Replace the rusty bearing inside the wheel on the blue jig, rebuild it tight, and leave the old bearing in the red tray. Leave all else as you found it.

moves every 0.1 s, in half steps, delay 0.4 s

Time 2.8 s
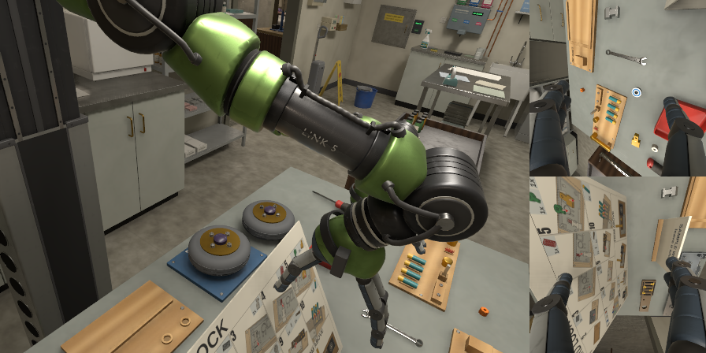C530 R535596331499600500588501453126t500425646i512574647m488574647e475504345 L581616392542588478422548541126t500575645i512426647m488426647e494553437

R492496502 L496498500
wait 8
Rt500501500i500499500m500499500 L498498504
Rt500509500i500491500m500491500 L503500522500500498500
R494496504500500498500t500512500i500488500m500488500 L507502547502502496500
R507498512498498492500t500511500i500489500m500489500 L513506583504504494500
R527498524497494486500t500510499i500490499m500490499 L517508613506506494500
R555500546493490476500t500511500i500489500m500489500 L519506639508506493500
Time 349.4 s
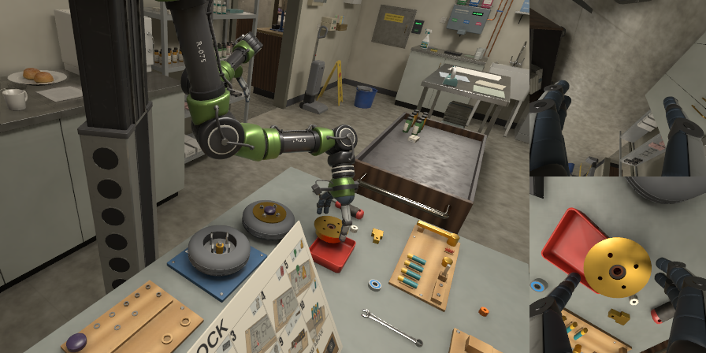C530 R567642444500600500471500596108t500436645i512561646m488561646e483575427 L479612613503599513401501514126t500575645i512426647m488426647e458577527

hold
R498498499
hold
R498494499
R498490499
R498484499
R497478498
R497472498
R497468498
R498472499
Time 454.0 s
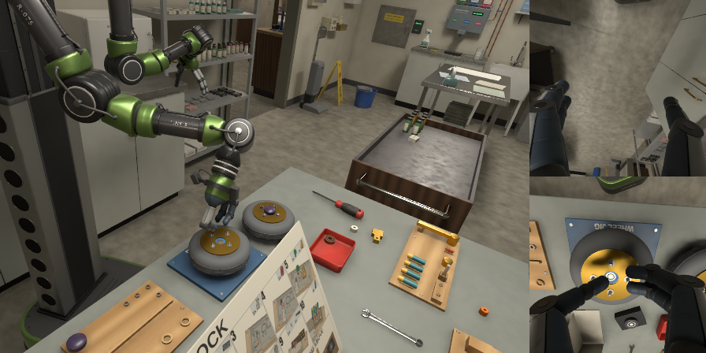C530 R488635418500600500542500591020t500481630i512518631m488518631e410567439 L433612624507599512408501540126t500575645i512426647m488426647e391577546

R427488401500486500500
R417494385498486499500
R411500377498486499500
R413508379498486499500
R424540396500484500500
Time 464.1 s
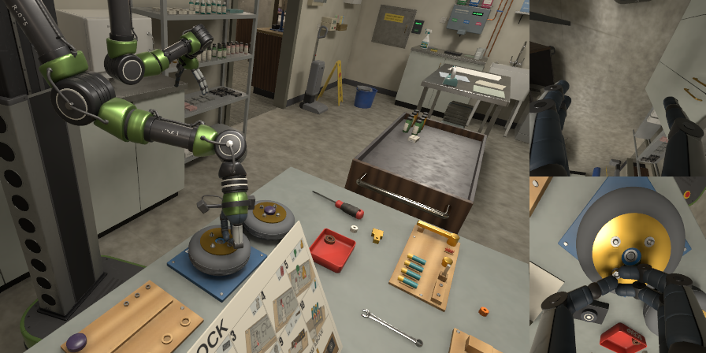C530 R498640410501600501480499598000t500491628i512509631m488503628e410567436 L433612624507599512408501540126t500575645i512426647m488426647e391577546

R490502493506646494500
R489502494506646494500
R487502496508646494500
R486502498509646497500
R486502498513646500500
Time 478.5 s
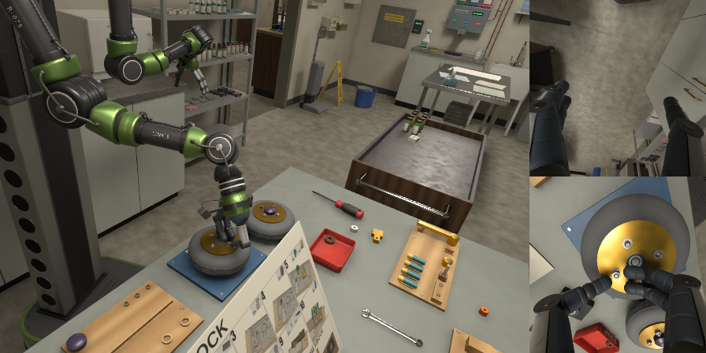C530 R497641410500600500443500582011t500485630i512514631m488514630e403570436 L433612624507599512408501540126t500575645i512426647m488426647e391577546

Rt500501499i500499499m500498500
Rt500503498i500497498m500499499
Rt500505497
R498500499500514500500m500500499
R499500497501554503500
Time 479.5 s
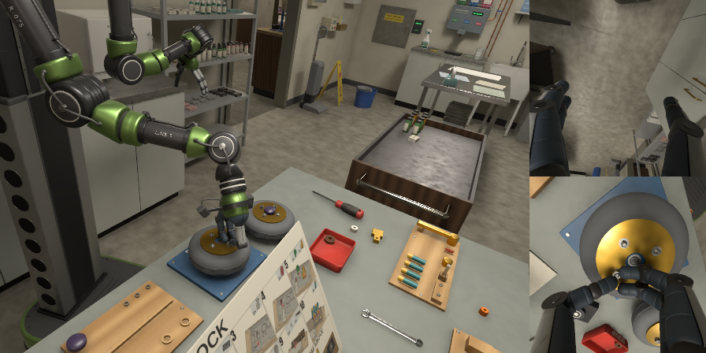C530 R497641410500600501458499591000t500492628i512510631m488506629e404569436 L433612624507599512408501540126t500575645i512426647m488426647e391577546

R494500492502640494500
R492500493504640493500
R490500493505640491500
R489500494506640494500
R489500496508640494500i500493497m500499500
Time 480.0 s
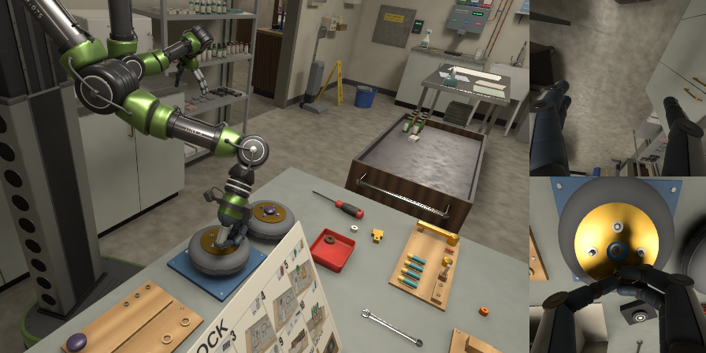C530 R498641409503600500555498584000t500493628i512511631m488505629e422559434 L433612624507599512408501540126t500575645i512426647m488426647e391577546

R490500499510642495500
R490500499511642497500
R492500499513640500500
R491500501512640502500
R492500504510640503500
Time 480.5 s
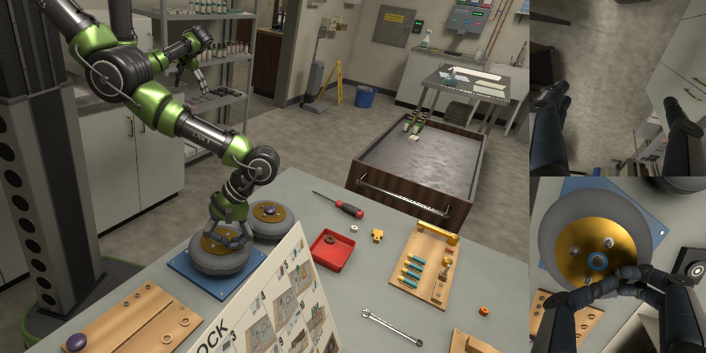C530 R496641408508600498600492496000t500493628i512511631m488505629e433549427 L433612624507599512408501540126t500575645i512426647m488426647e391577546

R494500504509642505500
R494500504507642504500i500492496
R496500505508642502500
R498500506504642501500
R498500506502642501500
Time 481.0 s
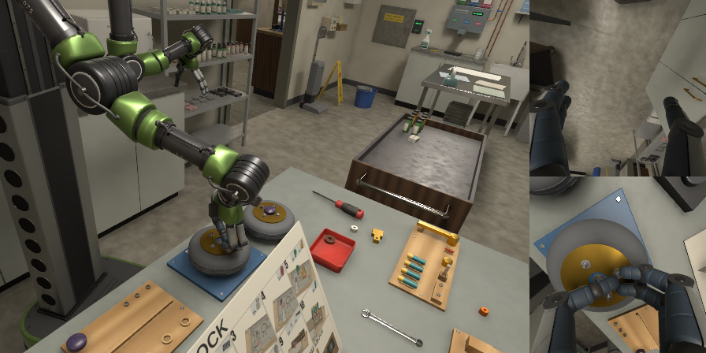C530 R495641408504600497547496412000t500493628i512511631m488505629e426554421 L433612624507599512408501540126t500575645i512426647m488426647e390577546

R500500506501642498500
R501502504501642498500
R503502505499638496500
R504502501499632496500
R504500501497622495500
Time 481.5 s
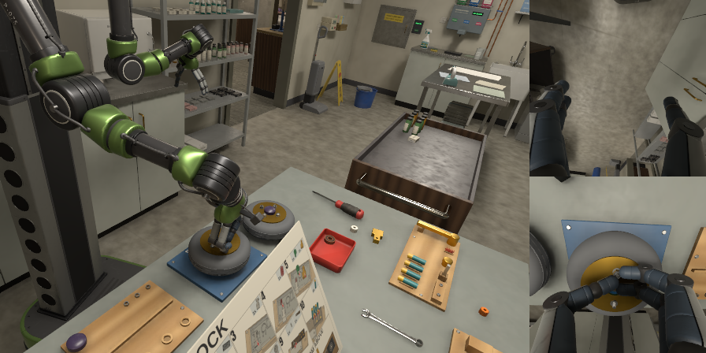C530 R495641410498600499448498415000t500492628i512510631m488504629e409566425 L433612624507599512408501540126t500575645i512426647m488426647e391577546

R504500501499588496500
R502500501497548497500
R500500500499518497500
hold
hold
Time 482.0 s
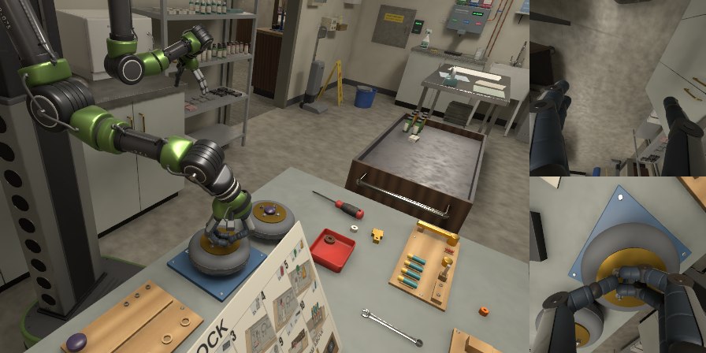C530 R496641411499600501400499495000t500492628i512510631m488504629e397572432 L433612624507599512408501540126t500575645i512426647m488426647e391577546

R497500497
R497500497498498499500t500503499i500495498
R497500497498494499500t500501500i500499500
R494498498498478499500t500499500i500501500m500501500
R492496498498444499500t500497500i500503500m500503500
R493494496498410499500t500496500i500505500m500505500
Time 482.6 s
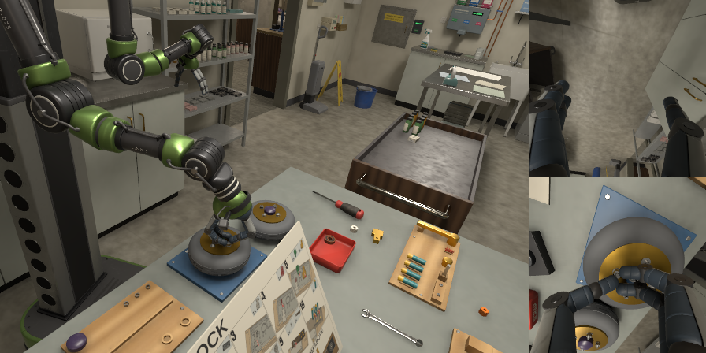C530 R496641411500600501400500509000t500492629i512510631m488504629e396572434 L433612624507599512408501540126t500575645i512426647m488426647e391577546

R494492494498382499500t500493500i500507500m500508501
R496492492501364498500t500491500m500509501
R496492492501356498500t500493500i500503499m500508501
R498494493501352498500t500497500m500505501
R499496491501352498500t500500501
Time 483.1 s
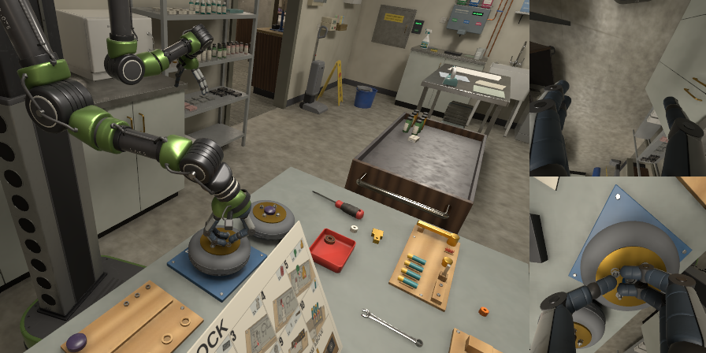C530 R495641411499600500402499483003t500489629i512512631m488507629e396572432 L433612624507599512408501540126t500575645i512426647m488426647e391577546

R501496492499352497500
R500496494497352495500
R500496494496352494500
R501496496495352496500
R503496497492352498500
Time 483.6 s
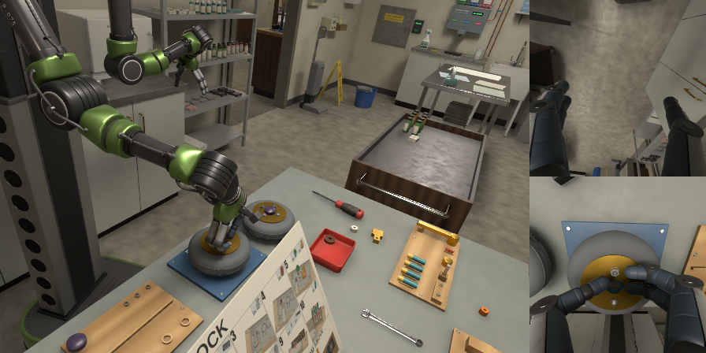C530 R494640409500600498465498406018t500482629i512517630m488516630e409566424 L433612623507599512408501540126t500575645i512426647m488426647e391577546

R504496499492352499500
R504496501491352501500
R504496501491352503500
R503496503490352505500
R503498503492352506500
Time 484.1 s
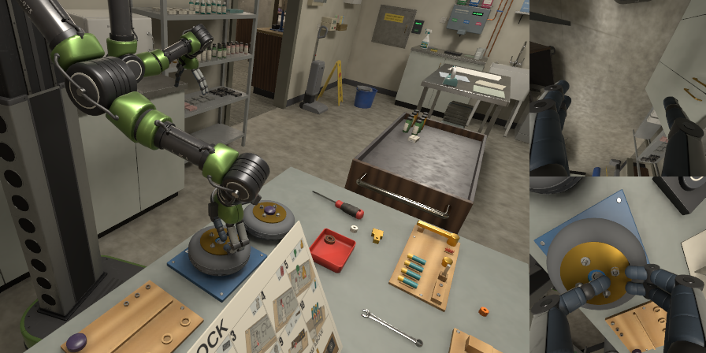C530 R495640407506600498567494426017t500482630i512517630m488516630e427553421 L433612623507599512408501540126t500575645i512426647m488426647e391577546

R503498505493352508500
R503498505495352509500
R502498507496352507500
R498500506496352505500
R496504507496352505500
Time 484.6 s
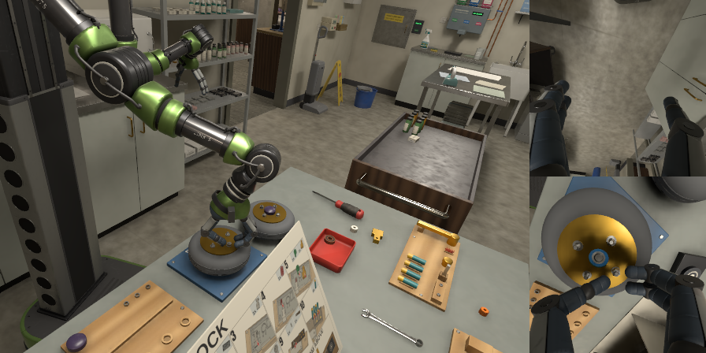C530 R497640408506600499596494526017t500482630i512517630m488516630e432550428 L433612624507599512408501540126t500575645i512426647m488426647e390577546

R494506504497352503500
R494508504497356501500
R495506503498392499500
R496502501499440497500
hold
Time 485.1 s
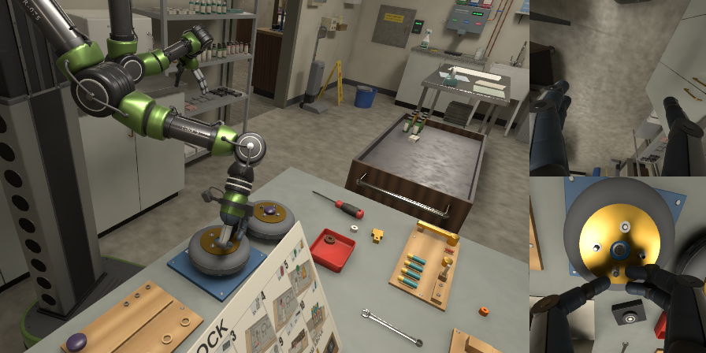C530 R498640409501600501521499598017t500482630i512517630m488516630e418562435 L433612624507599512408501540126t500575645i512426647m488426647e391577546

hold
hold
hold
Rt500505499i500495500m500496500
hold
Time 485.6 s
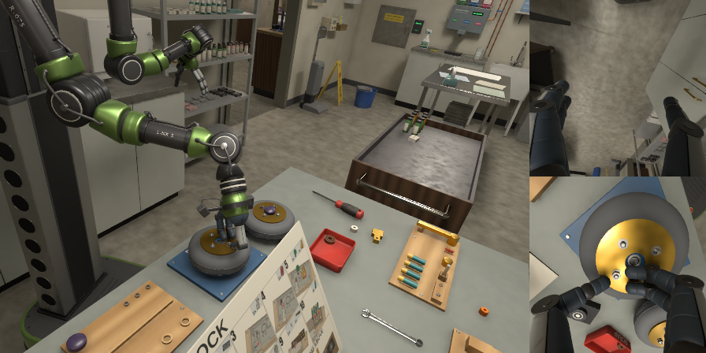C530 R497641410500600500453500588017t500482630i512517630m488516630e405569436 L433612624507599512408501540126t500575645i512426647m488426647e391577546

Rt500505500i500495500m500495500
Rt500505500i500495500m500495500
Rt500504500i500495500m500496500
Rt500505500i500495500m500495500
Rt500499500i500495500m500495500
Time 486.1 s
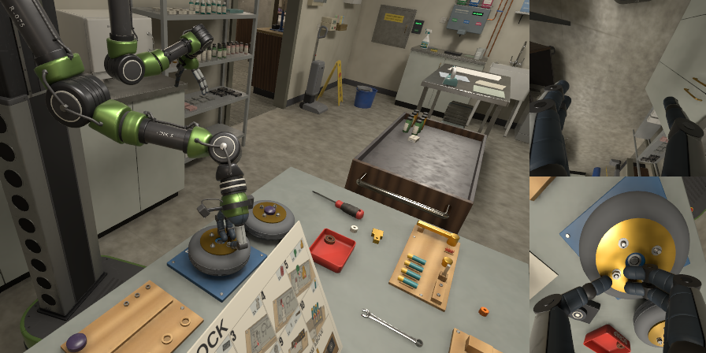C530 R497641410500600500453500589011t500485629i512514631m488514630e405569436 L433612624507599512408501540126t500575645i512426647m488426647e391577546

Ri500500499
Rt500502499i500499499m500501500
Rt500506497i500498498m500500499
hold
Rt500504498
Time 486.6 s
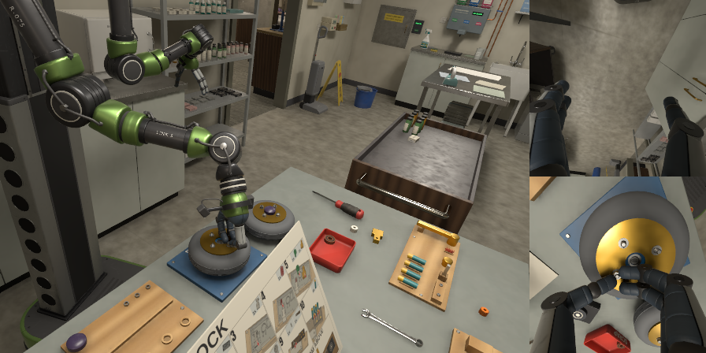C530 R497641410500600500454500589001t500490630i512509631m488508630e405569436 L433612624507599512408501540126t500575645i512426647m488426647e391577546

R498500499500518500500t500502499i500496498
R499500497502562501500m500499499
R499502496502608501500t500503499i500495497
R500502494501636498500i500494497m500498499
R498500493499646497500t500504498
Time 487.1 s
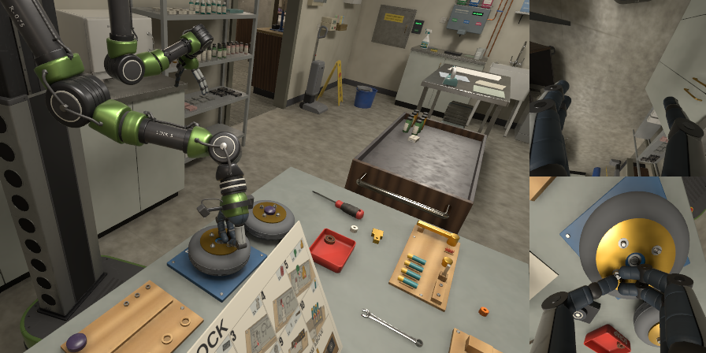C530 R497641410500600500454500589000t500492628i512510631m488507630e405569436 L433612624507599512408501540126t500575645i512426647m488426647e391577546

R496500492499648496500
R494500492502650492500
R492500491503650490500
R490500493505650491500
R489500494509650492500
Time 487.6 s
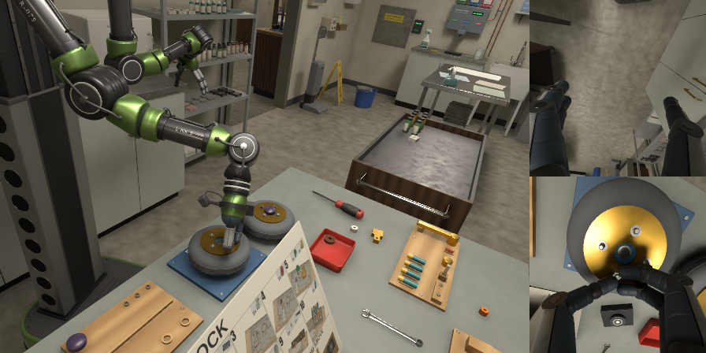C530 R498641409502600501523499597000t500492628i512510631m488505629e418562435 L433612624507599512408501540126t500575645i512426647m488426647e391577546

R489500496513650494500
R488500498514648496500
R489500501513648498500
R489500501515648500500t500503499i500493496
R491500503514650502500
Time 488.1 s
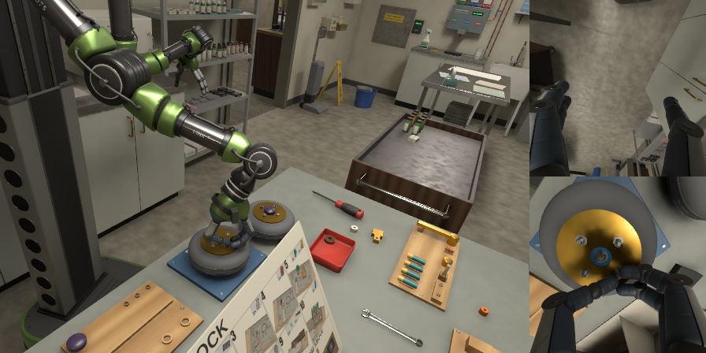C530 R497641408508600497597493523000t500492628i512510631m488505628e431551429 L433612624507599512408501540126t500575645i512426647m488426647e391577546

R492500504513650504500
R494500506511650506500
R496500507509650505500
R498500508507650504500
R498502508506650502500
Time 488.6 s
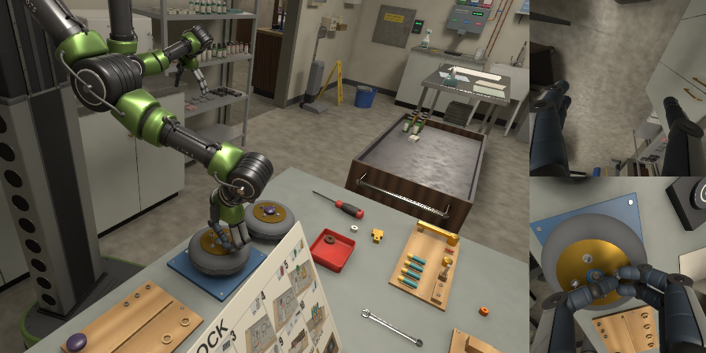C530 R495641408506600497565493424000t500492628i512510631m488505628e426553422 L433612624507599512408501540126t500575645i512426647m488426647e391577546

R499502508503650499500
R500502506501652498500
R502502507499648496500
R503502505499638496500
R503502503499624496500
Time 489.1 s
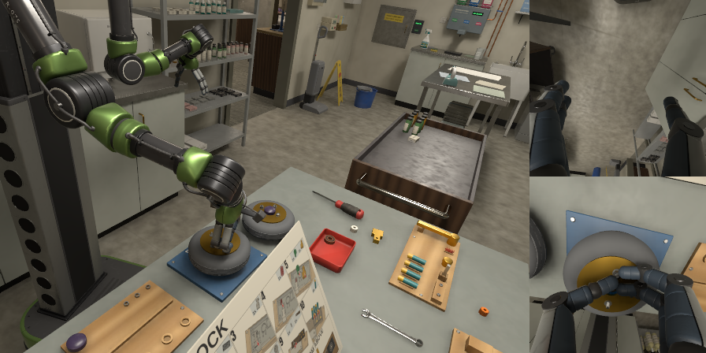C530 R495641409499600499462498408000t500492628i512510631m488505628e410565424 L433612624507599512408501540126t500575645i512426647m488426647e391577546

R504500501499590496500
R502500501499550496500i500493495
hold
hold
R498500499
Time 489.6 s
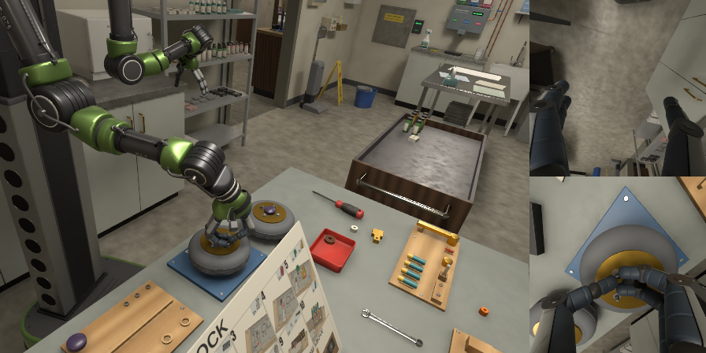C530 R496641410498600500401498487000t500491628i512510631m488505628e397572432 L433612624507599512408501540126t500575645i512426647m488426647e391577546

hold
Rt500502499i500495497
R496500499500496500500t500501500i500499500
R496498499500478500500t500499500i500501500m500501500
R494496498500442500500t500497500i500503500m500503500
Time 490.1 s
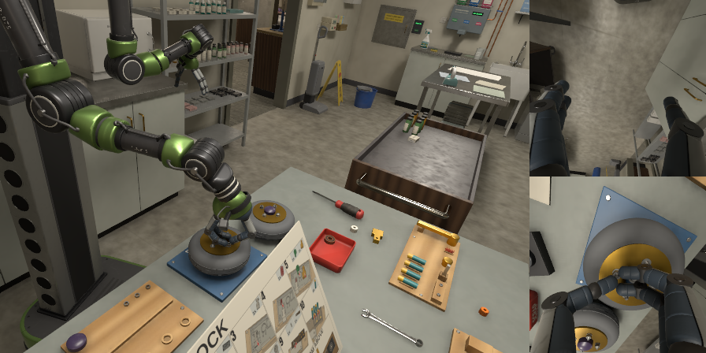C530 R496641411500600500400500509000t500491628i512510631m488505628e396572434 L433612624507599512408501540126t500575645i512426647m488426647e391577546

R492492498500408500500t500495500i500505500m500505500
R493490496500382500500t500493501i500507500m500509501
R496490494501370498500t500492501m500509502
R496492494501362498500t500495501
R498494493501360498500m500504501
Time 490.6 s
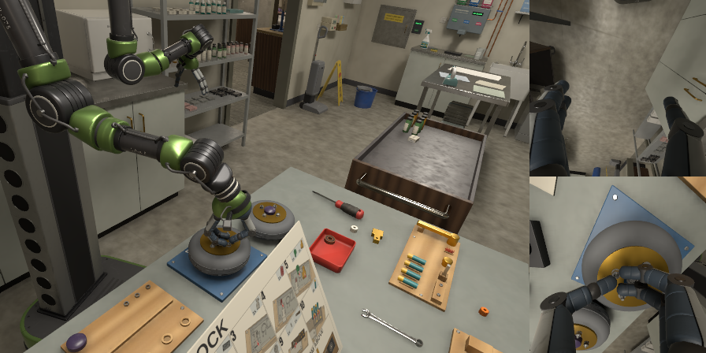C530 R496641411499600500401499490001t500490628i512511631m488506628e396572433 L433612624507599512408501540126t500575645i512426647m488426647e391577546

R498496493501360498500
R498498493499360497500
R500498494497362495500
R500498494497362495500
R501496496495362496500
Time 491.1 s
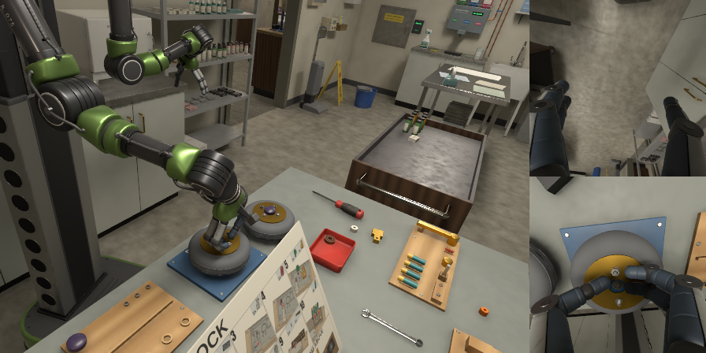C530 R495640409500600499452499412017t500482630i512517631m488516630e406568426 L433612623507599512408501540126t500575645i512426647m488426647e391577546

R501496496493362496500
R503496497492362498500
R503496499492360499500
R504496501491360501500
R503496503491360503500
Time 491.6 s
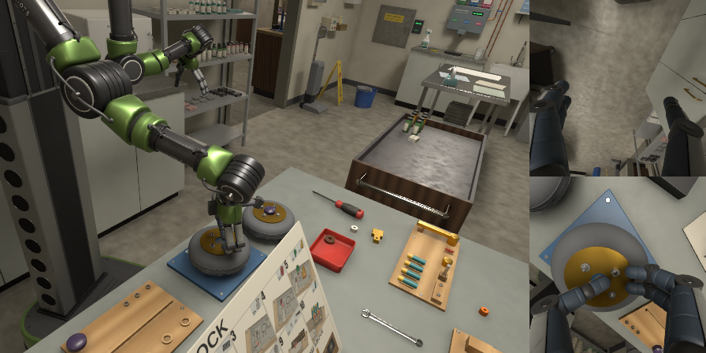C530 R495640408505600498550496414017t500482630i512517631m488516630e423556421 L433612623507599512408501540126t500575645i512426647m488426647e391577546

R503498503492362506500
R503498503492362506500
R503498503493362508500
R501498504495362509500
R500498506496362507500
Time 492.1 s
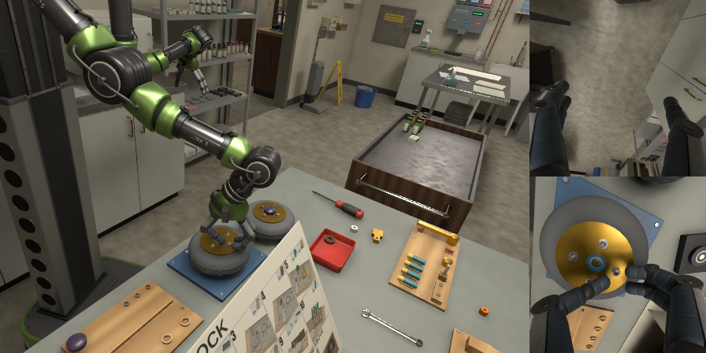C530 R497640408507600499600493499017t500482630i512517631m488516630e432549425 L433612624507599512408501540126t500575645i512426647m488426647e390577546

R498500506498362508500
R496502505496360505500
R496502505497360503500
R494506506498362499500
R494508504500370500500
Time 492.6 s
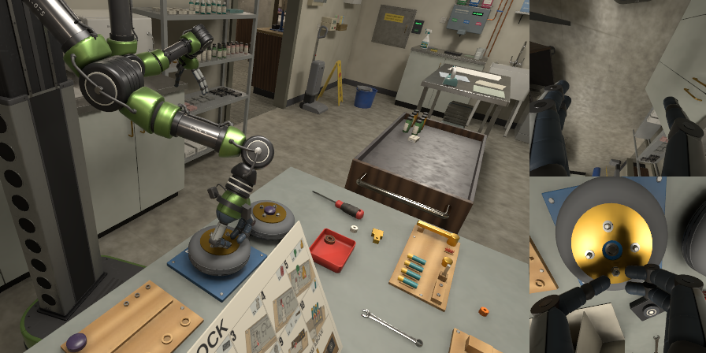C530 R498640409502600501553498585017t500482630i512517631m488516630e425556433 L433612624507599512408501540126t500575645i512426647m488426647e390577546

R493506502499408497500
R496502499499450497500
hold
Rm500501501
hold
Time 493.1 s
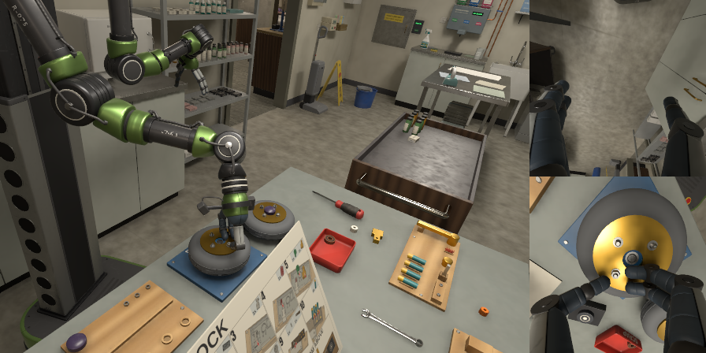C530 R497641410499600501457499590017t500482630i512517631m488516630e407568436 L433612624507599512408501540126t500575645i512426647m488426647e391577546

hold
Rt500505500i500495500m500495500
hold
Rt500505500i500495500m500495500
R498502499t500505500i500494500m500495500
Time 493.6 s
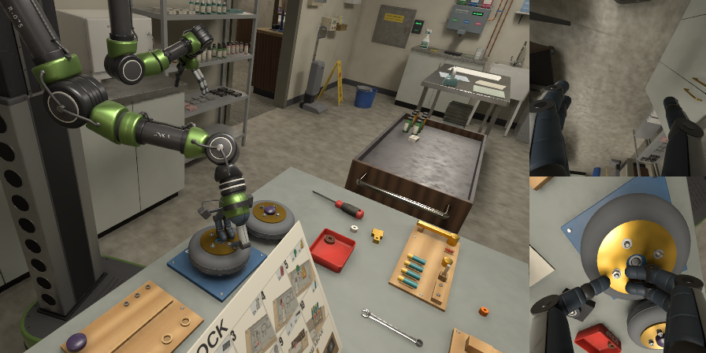C530 R497641410500600500445500584017t500482630i512517631m488516631e403570436 L433612624507599512408501540126t500575645i512426647m488426647e391577546

Rt500505500i500495500m500495500
Rt500505500i500494500
Rt500501500i500494500m500496501
Rt500501499i500498499m500501500
Rt500503498i500497497m500499499
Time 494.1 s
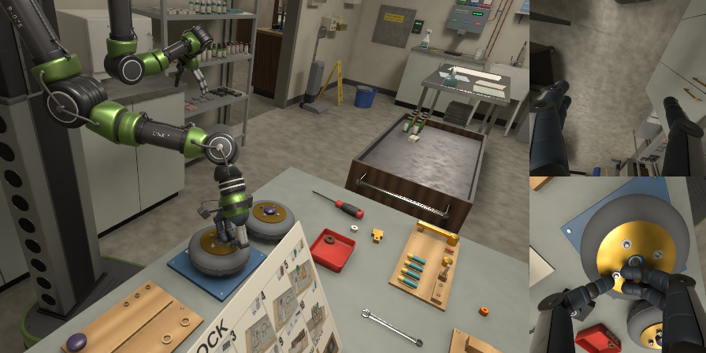C530 R497641410500600500445500584005t500488630i512511631m488510630e403570436 L433612624507599512408501540126t500575645i512426647m488426647e391577546

hold
R498500499500526500500t500504498i500496497m500498499
R499502497502570501500
R499502496502610501500t500502499
R500502494500632500500
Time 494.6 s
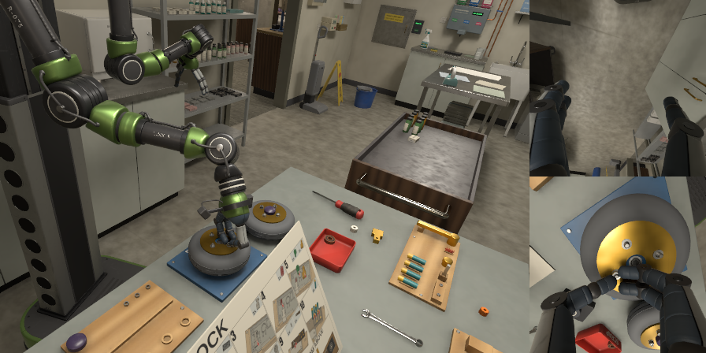C530 R497641410500600500445500584000t500491629i512509631m488507630e403570436 L433612624507599512408501540126t500575645i512426647m488426647e391577546

R500500494499638497500
R498500493499640496500t500503499i500494497
R494500492502640494500
R492500491502642492500
R490500493504642493500
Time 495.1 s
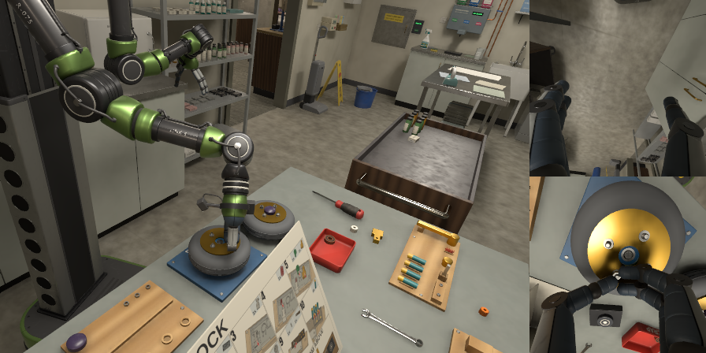C530 R498641409501600501504499600000t500491628i512510631m488506629e413565436 L433612624507599512408501540126t500575645i512426647m488426647e391577546

R489500494506642494500t500504498i500493496m500498499
R489500494508640494500
R489500496510640495500
R490500499512640495500
R489500501513642498500
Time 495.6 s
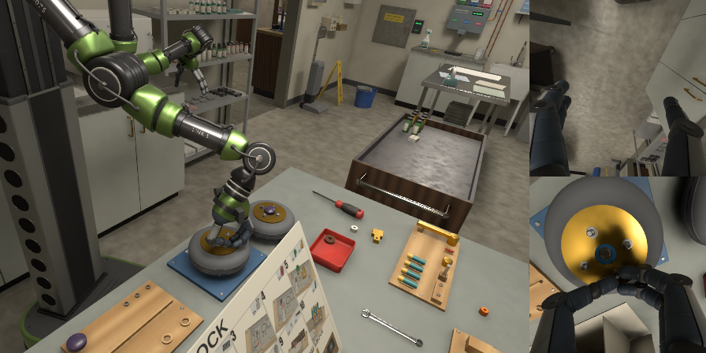C530 R497641408507600499588495548000t500491628i512510631m488506629e429553431 L433612624507599512408501540126t500575645i512426647m488426647e391577546

R489500501513642500500
R491500501513642504500
R492500504513640504500
R494500506511640506500
R494500506509642505500
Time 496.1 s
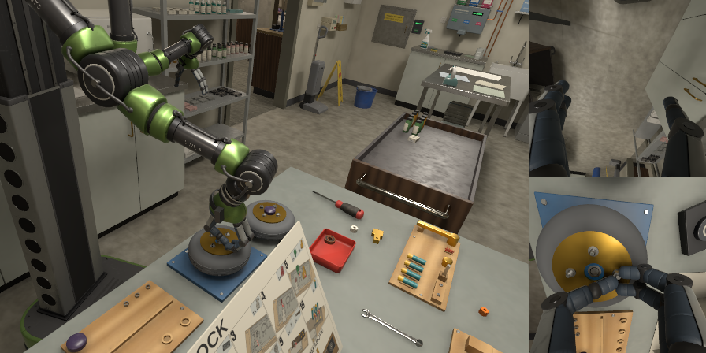C530 R496642408508600497586491449000t500492628i512510631m488504629e431550423 L433612624507599512408501540126t500575645i512426647m488426647e391577546

R494500506507642504500
R496500507506642502500
R498500508504642501500t500504499i500492495
R500500506503642499500
R500502506501642498500
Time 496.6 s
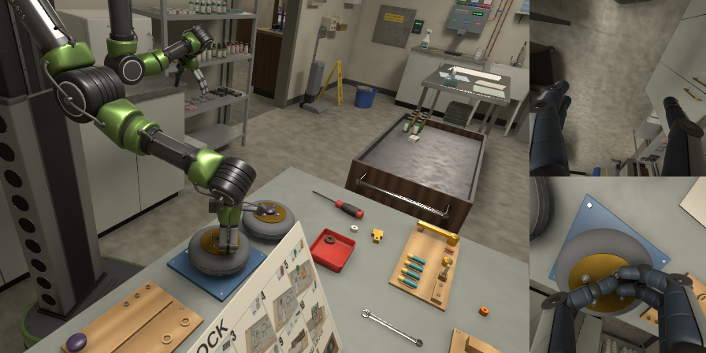C530 R495642409501600498500498400000t500491628i512510631m488504629e418559422 L433612624507599512408501540126t500575645i512426647m488426647e391577546

R503502505501638496500
R503502505501630496500
R503502503499614496500
R503502503499576496500
hold
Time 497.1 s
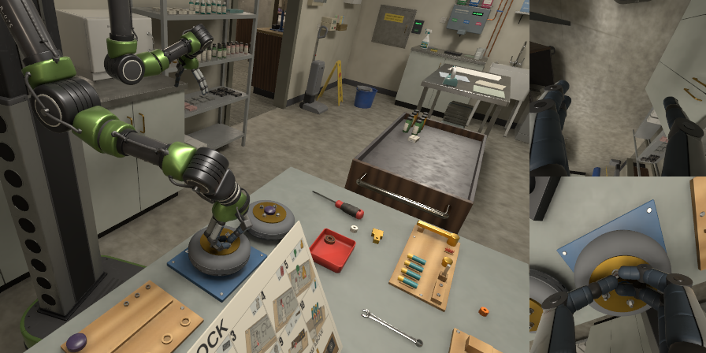C530 R495641410498600499414498449000t500491629i512509631m488504629e402570429 L433612624507599512408501540126t500575645i512426647m488426647e391577546

hold
hold
R496500499
hold
hold
